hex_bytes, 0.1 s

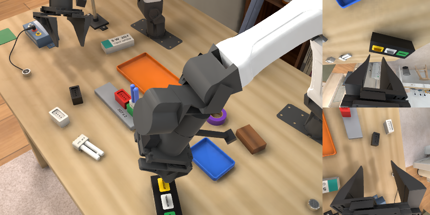R -254 555 759, -8 86 -51, -72 -40 -57, 75. L 13 589 365, -42 90 -6, 18 1 -98, 32. Camera 1473, 0 73 68, 100 0 0

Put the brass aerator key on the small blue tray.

80080080080080080000081D80083D80483180A92C
